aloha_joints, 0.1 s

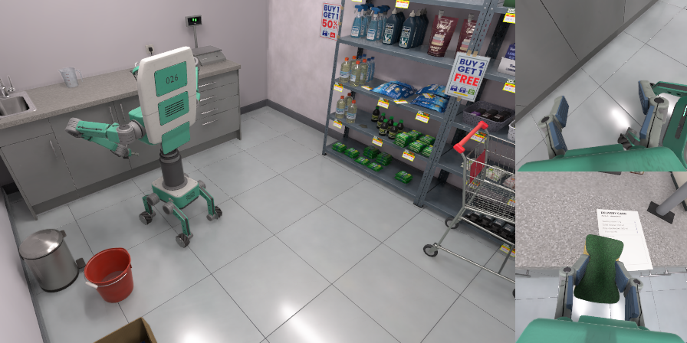R joints 142 47 50 95 81 71 71, 629 -433 1009, 63 -32 -71, -46 -89 0, 39. L joints 96 24 31 129 -17 48 118, 380 87 565, 47 -57 -67, -77 -64 0, 102. Torso joints 103. Base. Camera -1724 1315 1955, 47 -67 -57, -82 -57 0
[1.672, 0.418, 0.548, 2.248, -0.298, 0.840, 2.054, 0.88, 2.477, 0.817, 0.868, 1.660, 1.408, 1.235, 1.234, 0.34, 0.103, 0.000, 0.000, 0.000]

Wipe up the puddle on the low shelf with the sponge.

[1.671, 0.419, 0.548, 2.248, -0.299, 0.841, 2.054, 0.88, 2.477, 0.816, 0.868, 1.660, 1.408, 1.236, 1.234, 0.32, 0.103, -0.034, -0.054, -0.066]
